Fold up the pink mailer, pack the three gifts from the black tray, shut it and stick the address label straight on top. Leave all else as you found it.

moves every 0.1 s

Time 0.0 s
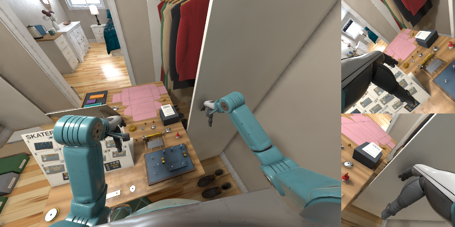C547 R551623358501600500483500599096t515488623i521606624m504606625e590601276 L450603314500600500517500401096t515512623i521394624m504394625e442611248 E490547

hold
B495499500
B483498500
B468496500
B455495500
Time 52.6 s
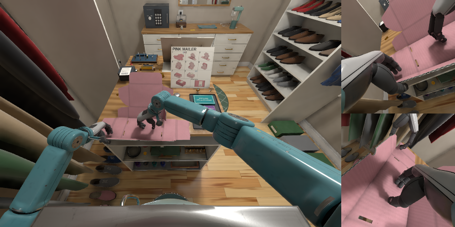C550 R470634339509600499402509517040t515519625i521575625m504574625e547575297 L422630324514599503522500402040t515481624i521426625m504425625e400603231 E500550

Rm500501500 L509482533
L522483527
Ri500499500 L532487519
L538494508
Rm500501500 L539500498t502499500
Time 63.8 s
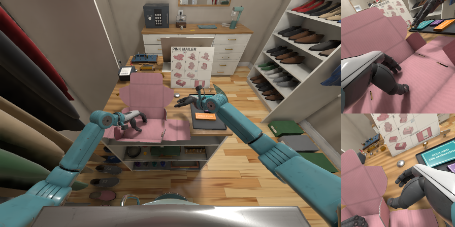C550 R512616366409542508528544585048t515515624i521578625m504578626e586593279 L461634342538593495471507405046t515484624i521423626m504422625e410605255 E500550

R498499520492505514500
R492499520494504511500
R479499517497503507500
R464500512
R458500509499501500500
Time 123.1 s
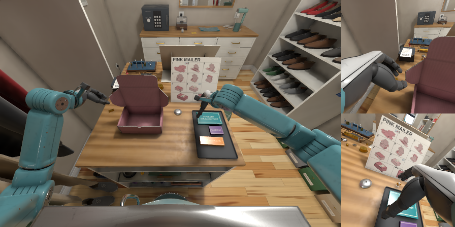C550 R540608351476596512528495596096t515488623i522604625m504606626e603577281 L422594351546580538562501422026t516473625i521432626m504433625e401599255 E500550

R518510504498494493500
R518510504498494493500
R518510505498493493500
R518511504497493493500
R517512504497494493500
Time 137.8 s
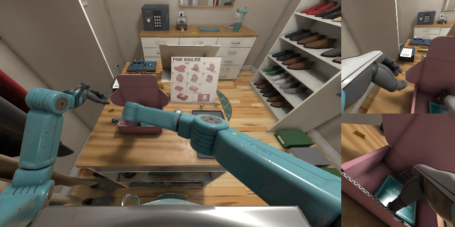C550 R460630348500600501497499600095t515493625i521602626m505605625e527571292 L422594351546580538562501422026t516473625i521432626m504433625e401599255 E500550

R500470496509500500500m499494500e513493510
R500467496508500500500i500496500m500494501e511490510
R502466495505500500500t500502500i500499500m500499500e509489510
R511469489t500510501i500495501m500497500e518492511
R522473482501501499500t500504500i500496500m500495500e528490514
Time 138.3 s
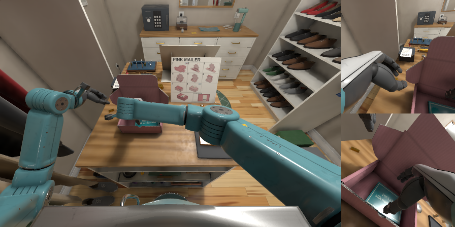C550 R462613345499599512497488599083t515499625i521596626m504598625e535567297 L422594351546580538562501422026t516473625i521432626m504433625e401599255 E500550

R533484477499501498500t500503500i500491500m500490500e534491515
R541495477498501496500t500501499i500498499m500495500e537497511
R546501483497502495500t500502499i500498499m500495500e538502507
R549503489497502494500t500503500i500498500m500497500e539502504
R550504494497502494500t500505500i500496500e540501503
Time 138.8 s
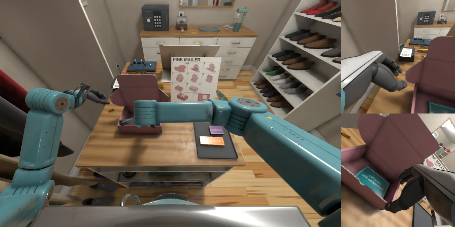C550 R484609335506599510499490599070t515504624i521590625m504589625e555565302 L422594351546580538562501422026t516473625i521432626m504433625e401599255 E500550

R551505497497502494500t500514500i500490500m500494499e540499501
R551505497497502494500t500503500i500499500m500499500
R551504496497502494500t500497500i500502500m500501500
R550505491497502494500
R548505487498502494500e537497492
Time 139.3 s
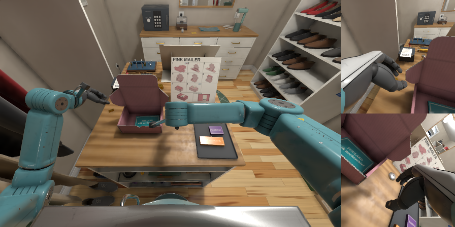C550 R511611332516599506501494600065t515507625i521587626m504587625e577565301 L422594351546580538562501422026t516473625i521432626m504433625e401599255 E500550

R547505484498502494500e536496490
R546505482497502494500e536497488
R547505481497503494500e535498486
R547506482498503495500e536497483
R546508483498502495500
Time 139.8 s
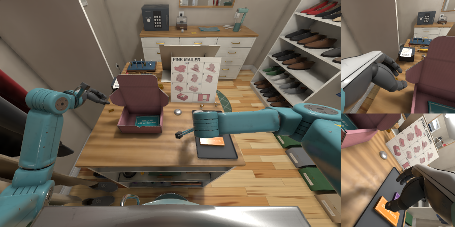C550 R537614322525597502505497600067t515506625i521587626m504588625e597564293 L422594351546580538562501422026t516473625i521432626m504433625e401599255 E500550

R543512484497502494500
R533517489498502495500
R523520494498501496500
R512514497
hold
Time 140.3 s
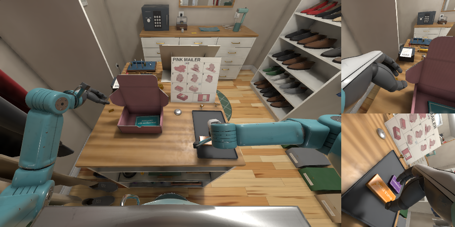C550 R553621317532595498507500600067t515506625i521587626m504588625e608565285 L422594351546580538562501422026t516473625i521432626m504433625e401599255 E500550

hold
hold
R499512501t500501500
R499524501t500505500i500497500m500498500e497508499
R500528500t500502500i500498500e496510498
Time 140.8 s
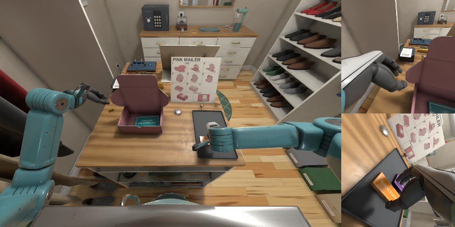C550 R553628317533595497507500600063t515508625i521586626m504587625e607567285 L422594351546580538562501422026t516473625i521432626m504433625e401599255 E500550

R500525499t500503500e497510498
R500516499t500509500i500494500m500496500
Rt500502500i500499500m500499500
Rt500506500i500496500m500498500
Rt500511499i500492500m500495500
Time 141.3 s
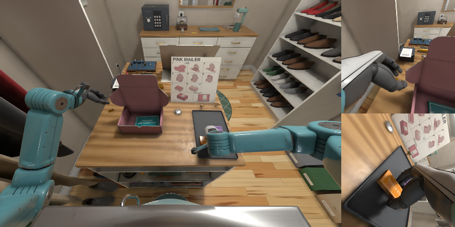C550 R553634316532595497507500600054t515514625i521582626m504584625e606569284 L422594351546580538562501422026t516473625i521432626m504433625e401599256 E500550

Rt501515498i500489499m500493499
Rt501514497i500489498m500493499
Rt501513497i499489498m500492499
R500500500
R500494500
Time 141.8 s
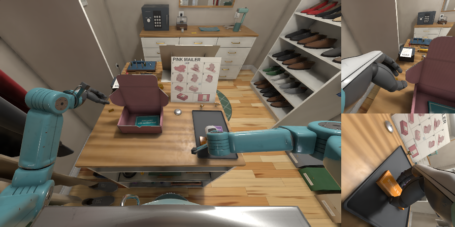C550 R553633316532595497507500600040t516521624i521576625m504577625e606569284 L422594351546580538562501422026t516473625i521432626m504433625e401599255 E500550

R499484499i500490499
R499476499t500513498
R499473499
R499479500
R499490500
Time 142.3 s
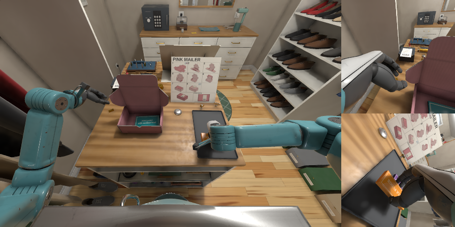C550 R552623316532595498507500600040t515521624i521575625m504576625e607565285 L422594351546580538562501422026t516473625i521432626m504433625e401599255 E500550

hold
hold
R490489498500492500500
R479479497500484500500e495488509
R472478500500480500500e491486512
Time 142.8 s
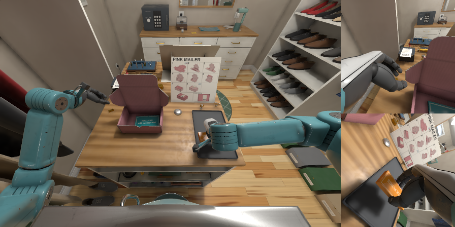C550 R546617315532595503492500600040t515521624i521575625m504576625e606563287 L422594351546580538562501422026t516473625i521432626m504433625e401599256 E500550

R469483505500480500500e489489513
R468488510500481500500e487491513
R468493513500481500500
R468496515500480500500
R468497516500480501500
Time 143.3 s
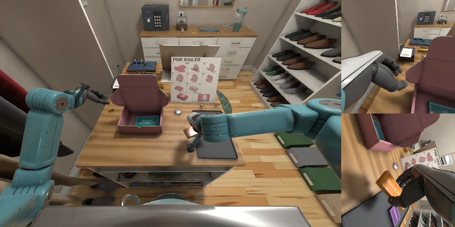C550 R531613321531594513460501592040t515521624i521575625m504576625e599559293 L422594351546580538562501422026t516473625i521432626m504433625e401599255 E500550

R468496517500481501500
R468496516500481501500
R468497515501480500500e487492509
R468498514501480500500e486491509
R467498513500480501500e484493509
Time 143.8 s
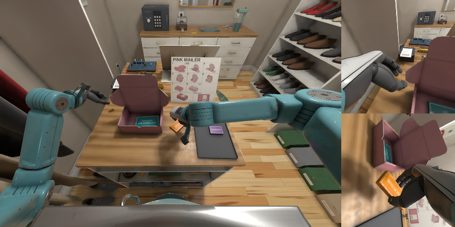C550 R511611331523594524427501569040t515521624i521575625m504576625e592555299 L422594351546580538562501422026t516473625i521432626m504433625e401599255 E500550

R466498510500481501500e483495509
R465499507500481501500e481496508
R464499504500480501500e480495508
R464499503500480500500
R465500502500481500500
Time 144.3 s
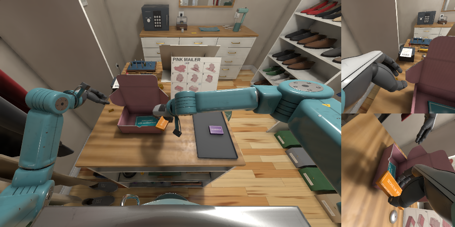C550 R492611334513595530408501538040t515521624i521575625m504576625e581552303 L422594351546580538562501422026t516473625i521432626m504433625e401599255 E500550

R465500502500481501500
R465500502500480501500
R464500502500480501500
R464501503500482500500
R460501509501487500500e462497502
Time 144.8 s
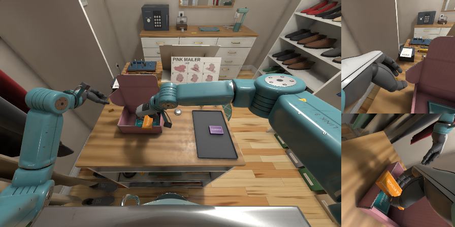C550 R472611336502595532400501505040t515521624i521575625m504576625e566550306 L422594351546580538562501422026t516473625i521432626m504433625e401599255 E500550

R457502516501493500500e454500499
R457503524e451510494
R462507528e451519489
R476517522
R490526513
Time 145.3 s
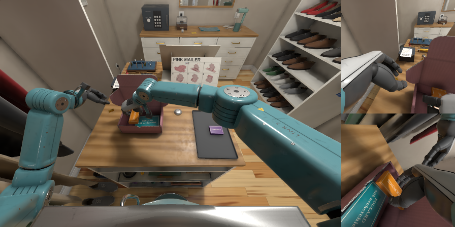C550 R454616348501595532400501501040t515521624i521575625m504576625e541556303 L422594351546580538562501422026t516473625i521432626m504433625e401599255 E500550

R498532507
R500534505
R500528503
R500519501t501511498i500493499m500497499
R501509500t500504500i500498500m500499500
